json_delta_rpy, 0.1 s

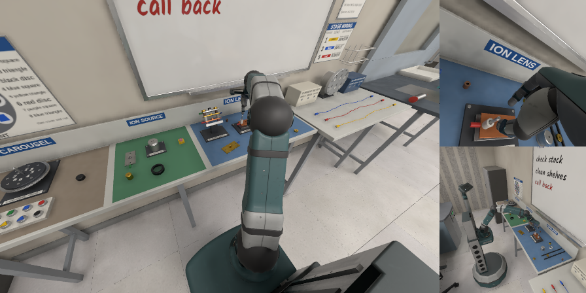R 627 -330 129, 2 3 -100, 83 -56 0, 16, tips 15 25 124, 15 69 126, 7 43 70. Base. Head -27 44. Camera 13 135 566, 64 -33 -69, -46 -89 0

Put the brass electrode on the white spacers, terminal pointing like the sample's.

{"arm": {"grip": 0.21, "thumb": {"thumb_x": -0.2, "thumb_y": -4.3, "thumb_z": 1.0}, "index": {"index_x": -1.0, "index_y": 5.3, "index_z": 1.0}, "middle": {"middle_x": 0.0, "middle_y": 0.0, "middle_z": 1.0}}}
